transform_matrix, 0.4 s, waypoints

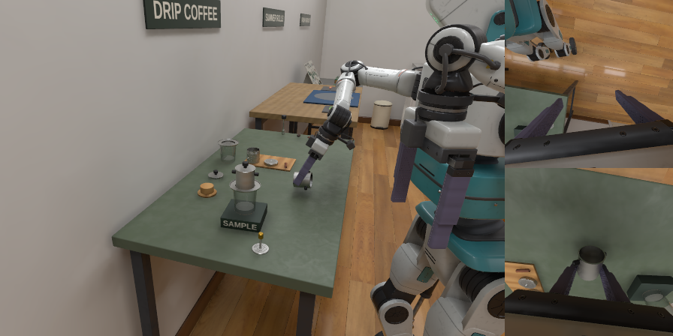R 429 -270 58, 42 -10 -90, 32 95 4, 54. L 339 345 278, 0 0 -100, 0 100 0, 128. Base. Camera 620 821 564, -2 -92 -40, -100 1 2
right matrix: -0.849 0.324 0.417 0.429 0.309 0.945 -0.105 -0.270 -0.428 0.040 -0.903 0.058; gripper: 0.054
left matrix: -1.000 0.001 -0.003 0.339 0.001 1.000 0.003 0.345 0.003 0.003 -1.000 0.278; gripper: 0.128
base: 0.000 0.000 0.000

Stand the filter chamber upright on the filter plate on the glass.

right matrix: -0.854 0.458 0.246 0.424 0.480 0.877 0.033 -0.267 -0.200 0.146 -0.969 0.074; gripper: 0.046
